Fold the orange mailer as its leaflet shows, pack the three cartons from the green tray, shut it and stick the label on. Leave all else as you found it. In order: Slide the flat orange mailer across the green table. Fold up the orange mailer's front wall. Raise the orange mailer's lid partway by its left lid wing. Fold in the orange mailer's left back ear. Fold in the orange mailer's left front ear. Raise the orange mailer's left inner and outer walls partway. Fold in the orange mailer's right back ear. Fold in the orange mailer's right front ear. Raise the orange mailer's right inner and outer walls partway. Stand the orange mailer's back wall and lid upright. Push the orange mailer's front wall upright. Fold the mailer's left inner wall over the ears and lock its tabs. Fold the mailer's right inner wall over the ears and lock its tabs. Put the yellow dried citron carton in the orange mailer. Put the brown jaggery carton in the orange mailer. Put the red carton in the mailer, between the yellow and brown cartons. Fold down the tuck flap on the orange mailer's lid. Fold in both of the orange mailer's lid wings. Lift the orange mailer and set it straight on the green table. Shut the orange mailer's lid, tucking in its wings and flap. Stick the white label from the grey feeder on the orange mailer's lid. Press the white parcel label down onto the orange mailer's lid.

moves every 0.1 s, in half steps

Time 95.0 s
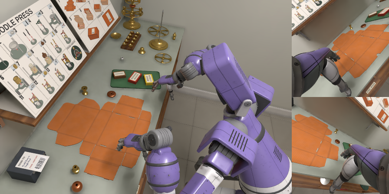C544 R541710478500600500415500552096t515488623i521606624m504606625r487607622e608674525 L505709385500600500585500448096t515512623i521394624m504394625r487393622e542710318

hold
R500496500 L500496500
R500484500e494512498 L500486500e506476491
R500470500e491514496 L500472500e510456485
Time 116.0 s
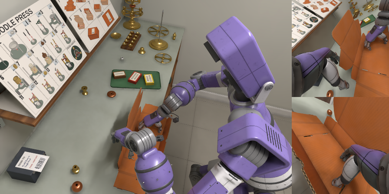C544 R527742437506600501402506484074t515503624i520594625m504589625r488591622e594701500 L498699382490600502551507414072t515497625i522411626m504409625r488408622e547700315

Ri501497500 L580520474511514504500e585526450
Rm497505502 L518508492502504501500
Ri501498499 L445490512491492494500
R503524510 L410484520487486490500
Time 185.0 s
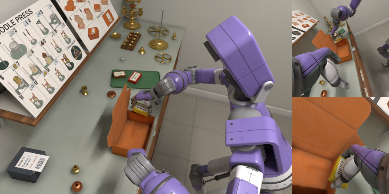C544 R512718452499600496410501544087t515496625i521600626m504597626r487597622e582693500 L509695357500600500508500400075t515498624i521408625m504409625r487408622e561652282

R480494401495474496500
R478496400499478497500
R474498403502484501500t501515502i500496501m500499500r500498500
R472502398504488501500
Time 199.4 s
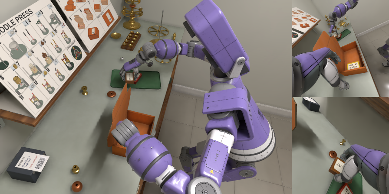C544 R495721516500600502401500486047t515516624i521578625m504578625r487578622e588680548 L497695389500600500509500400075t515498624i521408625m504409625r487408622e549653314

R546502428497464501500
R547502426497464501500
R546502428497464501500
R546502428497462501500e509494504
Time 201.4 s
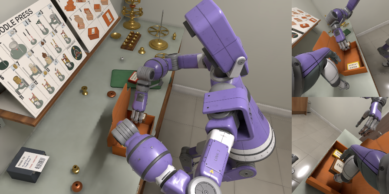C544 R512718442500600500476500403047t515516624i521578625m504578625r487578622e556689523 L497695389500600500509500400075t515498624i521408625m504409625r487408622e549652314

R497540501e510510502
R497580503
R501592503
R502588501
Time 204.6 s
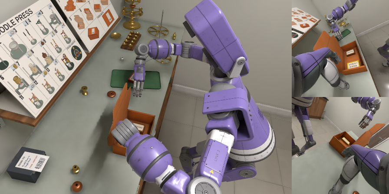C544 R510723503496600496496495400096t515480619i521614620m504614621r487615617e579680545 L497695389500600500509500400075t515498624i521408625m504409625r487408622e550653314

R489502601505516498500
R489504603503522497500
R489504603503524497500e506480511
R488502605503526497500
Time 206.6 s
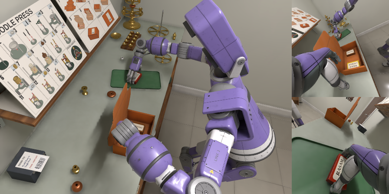C544 R504743549500600500461500408096t515490622i521606623m504610623r487612619e575681543 L497695389500600500509500400075t515498624i521408625m504409625r487408622e549653314

R500506500t500498500i500501500
Rt500494498i500503499
Rt500500501i500497502m500497502r500497502
Rt500506503i500492503m500492502r500492503
Rt500512503i500488503m500488502r500488502
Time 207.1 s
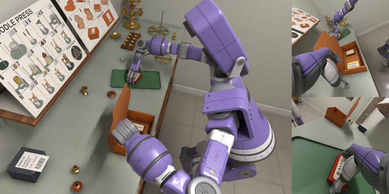C544 R504743549500600500461500408096t515486622i521606624m504607625r487608621e575681542 L497695389500600500509500400075t515498624i521408625m504409625r487408622e549653314

Rt500507502i500501500m500489501r500489501
Rt500499500m500499500r500495500
Rt500504501i500492502r500499500
Rt500511503i500485503m501499500
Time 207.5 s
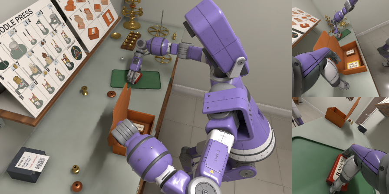C544 R504743549500600500461500408096t515486622i521606624m504602625r487600621e575681542 L497695389500600500509500400075t515498624i521408625m504409625r487408622e549653314

Rt500517504i499485503m500496501
Rt500519505i499490502r500497501
Rt501518504
hold
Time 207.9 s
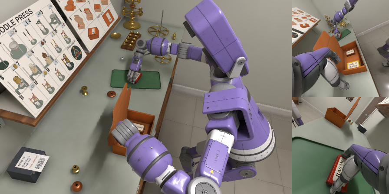C544 R504742548499600500461499408096t514485622i521602625m504598626r487598622e575681542 L497695389500600500509500400075t515498624i521408625m504409625r487408622e549653314

hold
R502470501e509482515
R501436503
R499416502i500493501
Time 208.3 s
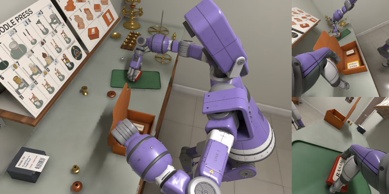C544 R504736549500600500461500408096t515487622i521601626m504598626r487598622e577678545 L497695389500600500509500400075t515498624i521408625m504409625r487408622e549653314

R498414499
R500444500
hold
R500500500
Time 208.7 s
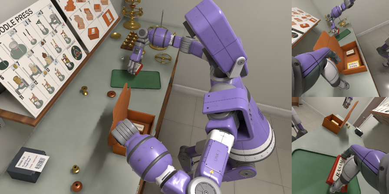C544 R504724549500600500461500408096t515487622i521601626m504598626r487598622e578673547 L497695389500600500509500400075t515498624i521408625m504409625r487408622e549653314

Rt500517504
hold
B497504500
B492512501
B488520502
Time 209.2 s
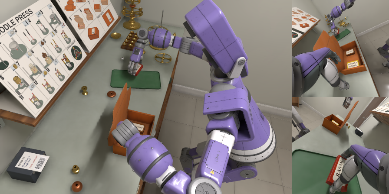C544 R505725547500600500461500408096t515487622i521601626m504599626r487598622e579674545 L498695387500600500509500400075t515498624i521408625m504409625r487408622e550653312

B484526503
B481530503
Ri500494501 B480531503
B481529503
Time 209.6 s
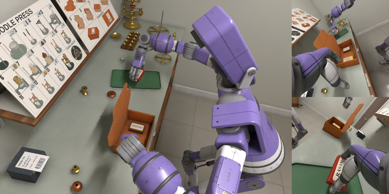C544 R508724531500600500462500407096t515487622i521601626m504599626r487598622e582674530 L503695371500600500510500400075t515498624i521408625m504409625r487408622e556653297

B484524503
B488519502
B493512501
hold
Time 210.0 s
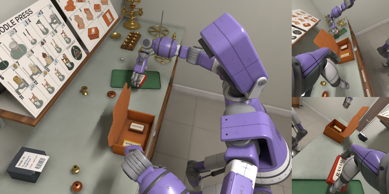C544 R511724520500600500463500407096t515487622i521601626m504599626r487598622e585674520 L507695360500600500510500401075t515498624i521408625m504409625r487408622e560653287

hold
hold
hold
hold
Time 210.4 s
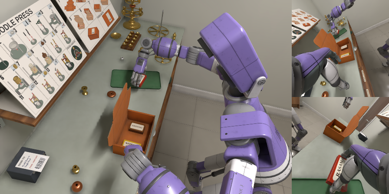C544 R510724521500600500463500407096t515487622i521601626m504599626r487598622e585674520 L506695361500600500510500401075t515498624i521408625m504409625r487408622e560653287

hold
hold
R511494463500514500500
R522486425502528501500
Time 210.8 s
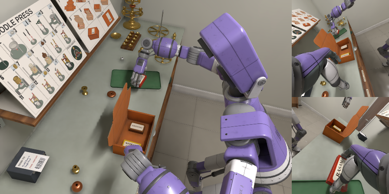C544 R511724518500600500459500409096t515487622i521601626m504599626r487598622e588674521 L506695361500600500510500401075t515498624i521408625m504409625r487408622e560653287

R529480406501534503500
R529478402499536502500
R527480396499538502500t500518504i500495501m501498500
R527480396499538502500
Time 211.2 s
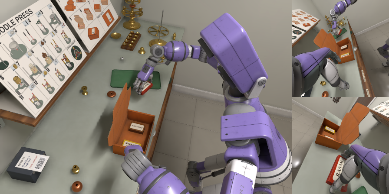C544 R517719497499600503436501423096t515487623i521602625m504599626r487599622e603672526 L506695360500600500510500401075t515498624i521408625m504409625r487408622e560653287

R519480400497536501500
R508478400496536500500
R497476402496538499500e469512492
R491476404497538497500e448522483
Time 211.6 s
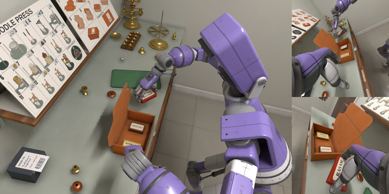C544 R519715475500600502417501444096t515487623i521602625m504599626r487599622e603672526 L506695360500600500510500401075t515498624i521408625m504409625r487408622e560653287

R489476405497536497500e432532475
R487476404497538497500
R485478410497538497500
R484484412496538499500
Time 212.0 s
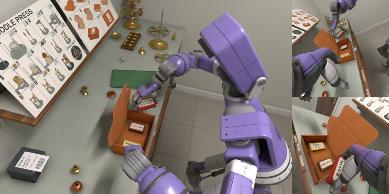C544 R517710454502600500405502470096t515487623i521602625m504599626r487599622e585680518 L506695360500600500510500401075t515498624i521408625m504409625r487408622e560653287

R479500418498538499500
R474514431500536500500
R470524436502536501500
R468530440501538503500
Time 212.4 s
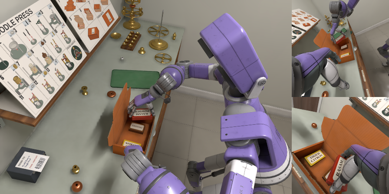C544 R511712438502600499400502498096t515487623i521602625m504599626r487599622e568688502 L506695360500600500510500401075t515498624i521408625m504409625r487408622e560653287

R466532439501538503500e446524420
R469532444501536503500
R481520462501524503500
R493508484
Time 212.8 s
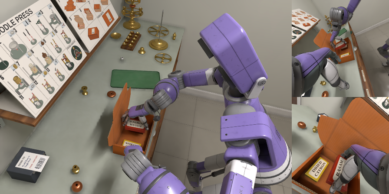C544 R505718426500600499403500523096t515487623i521602625m504599626r487599622e559693487 L506695360500600500510500401075t515498624i521408625m504409625r487408622e560653287

hold
hold
hold
hold
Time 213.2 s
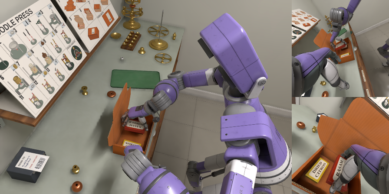C544 R505718426500600499403500523096t515487623i521602625m504599626r487599622e559693486 L506695360500600500510500401075t515498624i521408625m504409625r487408622e560653287

R502540501t501518504m499498500
R502580501501500498500
R500594500e528530500
R500588500e525526502
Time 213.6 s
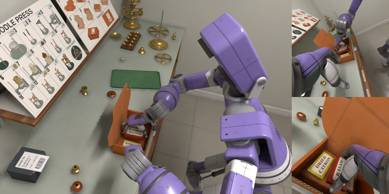C544 R505735426501600500403501523096t515488623i521602625m503599626r487599622e563698487 L506695360500600500510500401075t515498624i521408625m504409625r487408622e560653287

R500564500e520520499
R502540501t500514503i500498501m500498500e513512499
R500518500t500504501i500499500m500499500r500499500
Rt500499500i500501500m500501500r500501500
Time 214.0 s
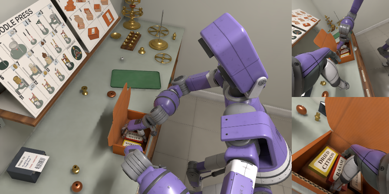C544 R505742426500600500403500523096t515487622i521603625m503600626r487599622e566701486 L507695360500600500510500401075t515498624i521408625m504409625r487408622e560652287

Rt500499500m500501500r500501500
Rt500499500i500502499m500502500r500502500
Rt500499500i500503499m500503500r500503500
Rt500497499i500507497m500507499r500508499
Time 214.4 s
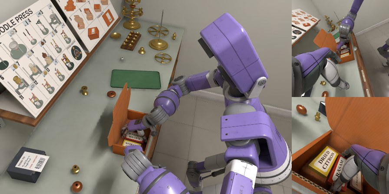C544 R505742426500600500403500523096t515483621i521605624m503603626r487603622e566701486 L506695360500600500510500401075t515498624i521408625m504409625r487408622e560653287

Rt500495497i500511494m500509497r500510497
Rt500498498i500509494
Rt500500499i500507496
Rt500502500i500500499m501503498
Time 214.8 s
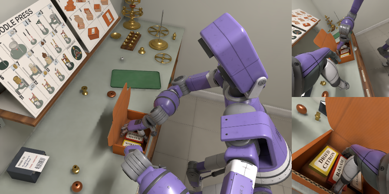C544 R505743426501600500403501523096t515481620i521614619m503609623r487612619e566701486 L506695360500600500510500401075t515498624i521408625m504409625r487408622e560653287

Ri500497502m501503499
Rt500501501m501504499
hold
Rm500503499
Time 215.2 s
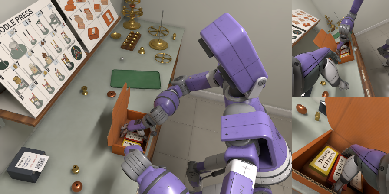C544 R505742426501600500403501523096t515483621i521611622m504611623r487612619e566701486 L506695360500600500510500401075t515498624i521408625m504409625r487408622e560653287

hold
hold
R500464500
R499424502
R500404500
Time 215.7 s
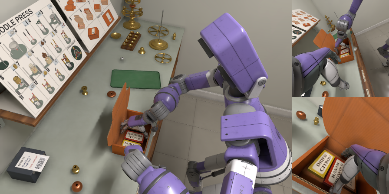C544 R505732426501600499403501523096t515483621i521611622m504612622r487612619e565699487 L506695360500600500510500401075t515498624i521408625m504409625r487408622e560653287

R500406500e468464500
R500440500
R500480500m500499501
hold
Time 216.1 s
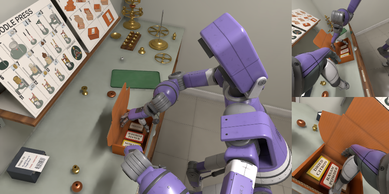C544 R505721426501600500403501523096t515483621i521611622m504612623r487612619e560694487 L506695360500600500510500401075t515498624i521408625m504409625r487408622e560652287

hold
Rm500499500
Rt500501500i500499500m500499500
Rt500503502i500497502m500497501r501499501
Rt500504502i500496502m500496502r501497502
Rt500504502m500496502r500496502
Rr500496502
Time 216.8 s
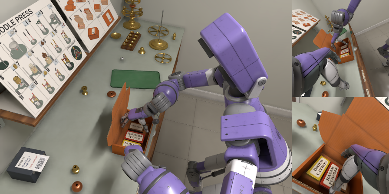C544 R505721426501600500403501523096t515486622i521607624m504608625r488609621e560694487 L506695360500600500510500401075t515498624i521408625m504409625r487408622e560652287

Rr500498501
hold
hold
R531472487492486499500t500505501i500490501m500494500r500494500 L497498507502500501500t500505500i500496500m500495500r500495500
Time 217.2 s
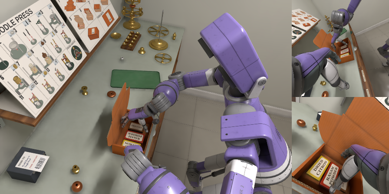C544 R506721426501600499403501522096t515488623i521606624m504606625r488607622e560694487 L506695360500600500510500401075t515498624i521408625m504408625r487408622e560652287

R561444477485474500500t500511501i500484501m500488500r500489500 L493496512506500502500t500507500i500493500m500492500r500492500
R556422488487474506500t500513501i500485501m500487500r500489500 L492496514507500503500t500506500
R533408505492480510500t500513500i501487500m500487500r500489500e493468527 L491496516506500502500
R505402519498488516500t500512500i500487500m500488500r500488500e485456526 L490496515505500504500
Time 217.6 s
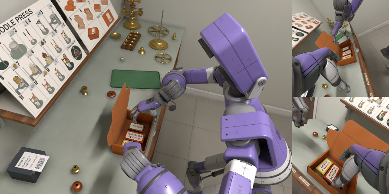C544 R515703424496599491400496505068t515504624i521585625m504590625r488591622e561691492 L504694364498600505510505401089t515505624i521401625m504401625r487401622e558654287

R486404529504496521500t500512500i500488500m500488500r500489500e484452524 L490496513505500504500
R480404533505498524500t500512500i500488500m500488500r500488500 L494496515506500502500
R479404537505498524500t500511500i500489500m500488500r500488500 L494498515506500502500
R476408538504502523500t500510500i500495500m500488500r500488500 L491498516506502502500
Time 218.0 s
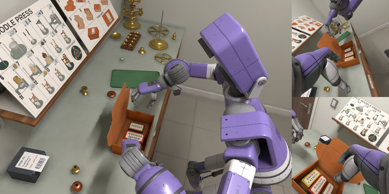C544 R510682432478597494402478503038t515518624i521570625m504574625r488576622e558680497 L503694367496600509510509401089t515505624i521401625m504401625r487401622e557654288

R474412539503506525500t500509500i500497500m500495500r500495500 L490496515507500503500
R469444539498514525500t500503500m500496500r500495500 L490496513507500505500
R461474538493522523500t500503500 L492496514505500504500
R439488534493522519500t500503499i500497499e507500509 L491496516506500502500
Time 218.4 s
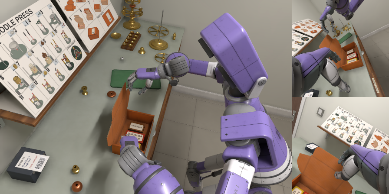C544 R501671440461592496409462515029t515525624i521568625m504568625r488569622e559676501 L501693371493599513509514401089t515505624i521401625m504401625r487401622e555656289

R420498526495516513500t500501500i500499500 L492496514506500502500
R430530517497508507500t500503500i500498500m500499500 L490498513506500502500
R456560508t500508498i500496499m500497499r500494500 L492498514506500502500
R477548504t500503500i500497500m500496500 L491496516507500503500
